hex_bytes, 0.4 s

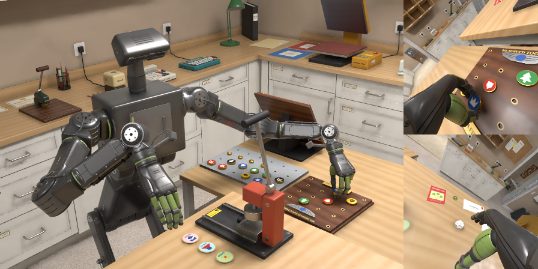R -121 708 1107, 0 100 0, 59 0 -80, 96, tips 15 -12 123, 21 106 124, 4 106 125, -13 107 122, -28 104 102. L 490 969 1637, -1 100 -1, -32 0 95, 32, tips 15 -21 124, 24 -69 125, 6 -67 125, -10 -43 56, -22 -41 51. Base. Camera 1822, -2 40 92, 100 4 0

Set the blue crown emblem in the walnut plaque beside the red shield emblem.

8008008008008008000008008008008008008008008008008008008008008008007F98068BC7FA7ED7E9D1B800800800800800800800800800800800800800800800800800800
